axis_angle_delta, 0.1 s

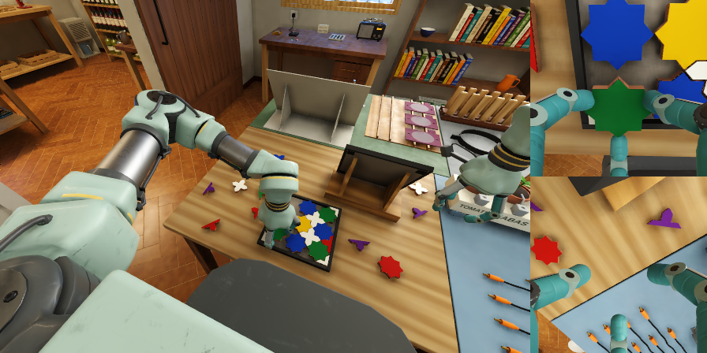R 553 -288 169, -3 2 -100, 42 -91 -3, 60, tips 0 -38 147, 33 19 147, -33 19 146. L 377 116 44, 0 0 -100, 51 -86 0, 50, tips 0 33 146, 29 -17 146, -29 -16 146. Base. Head 23 47. Camera 99 30 600, 62 26 -74, 39 -92 0

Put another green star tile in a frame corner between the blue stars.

right position: 5.0 -1.5 -5.6; rotation: -0.19 -0.21 -0.96 3.6; gripper: 6.0; thumb: 0.0 0.0 0.0; index: 0.0 0.0 0.0; middle: 0.0 0.0 0.0
left position: 0.0 0.0 0.0; rotation: -0.93 0.36 -0.01 0.1; gripper: 3.6; thumb: 0.0 -0.8 -0.2; index: -1.1 0.6 -0.3; middle: 1.0 0.6 -0.3
base: 0.0 0.0 0.0
